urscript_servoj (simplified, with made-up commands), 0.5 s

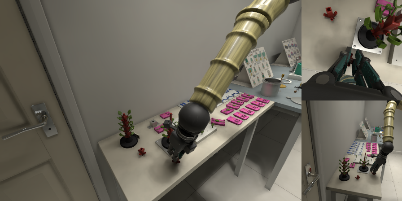R joints 114 -3 47 103 -96 -50 112, 685 167 49, 34 -4 -94, -11 -99 1, 14. Torso joints 665. Camera 400 473 506, 72 -52 -46, -61 -79 -7
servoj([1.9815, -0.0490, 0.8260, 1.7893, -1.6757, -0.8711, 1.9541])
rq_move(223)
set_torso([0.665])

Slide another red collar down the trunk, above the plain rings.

servoj([2.0729, 0.0394, 0.8916, 1.8410, -1.5996, -0.8521, 1.6545])
rq_move(254)
